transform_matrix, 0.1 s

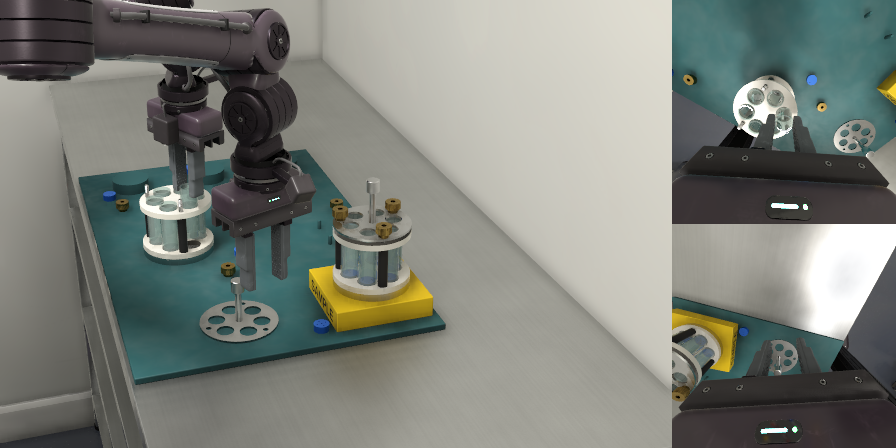R 450 -334 132, -1 0 -100, -94 -34 1, 35. L 420 -33 125, -1 2 -100, 49 -87 -2, 24. Base. Camera 173 -1420 748, 29 85 -44, 95 -32 0
right matrix: 0.342 -0.940 -0.007 0.450 -0.940 -0.342 0.001 -0.334 -0.004 0.006 -1.000 0.132; gripper: 0.035
left matrix: 0.872 0.489 -0.010 0.420 0.489 -0.872 0.020 -0.033 0.001 -0.022 -1.000 0.125; gripper: 0.024
base: 0.000 0.000 0.000

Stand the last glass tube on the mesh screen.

right matrix: 0.342 -0.940 -0.007 0.450 -0.940 -0.342 0.001 -0.334 -0.003 0.006 -1.000 0.132
left matrix: 0.873 0.488 -0.008 0.420 0.488 -0.872 0.019 -0.033 0.002 -0.020 -1.000 0.113; gripper: 0.016
